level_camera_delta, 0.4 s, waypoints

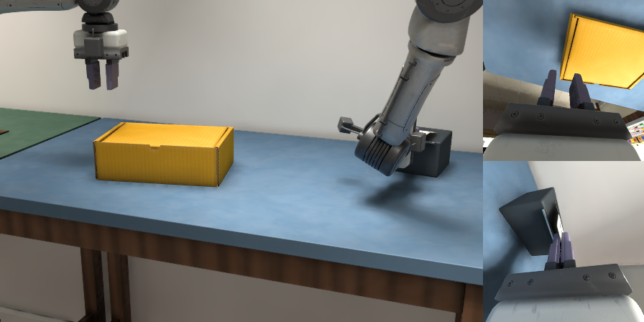R 329 318 1205, 48 6 87, 3 -100 5, 0. L -278 230 1268, 0 100 0, 99 0 -17, 26. Base. Camera 413, 0 30 95, 100 0 0

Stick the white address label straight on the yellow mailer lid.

R477464478500495500499 L500500500 B500500500
